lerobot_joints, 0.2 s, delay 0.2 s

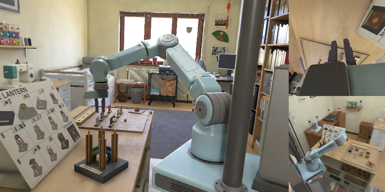R joints 36 56 71 101 -71 82 -121, 545 68 138, -14 9 -99, 56 83 -1, 16. Torso joints 563. Base. Camera -179 821 413, 54 -82 -19, -83 -56 4
{"j1.pos": 36.2, "j2.pos": 56.4, "j3.pos": 71.0, "j4.pos": 101.0, "j5.pos": -71.2, "j6.pos": 82.1, "j7.pos": -120.6, "grip.pos": 22, "t1.pos": 563.4, "forward.pos": 0.0, "left.pos": 0.0, "turn_left.pos": 0.0}

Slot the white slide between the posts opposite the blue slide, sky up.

{"j1.pos": 35.6, "j2.pos": 61.0, "j3.pos": 65.5, "j4.pos": 86.0, "j5.pos": -73.1, "j6.pos": 85.2, "j7.pos": -122.0, "grip.pos": 22, "t1.pos": 563.6, "forward.pos": 0.0, "left.pos": 0.2, "turn_left.pos": 0.0}
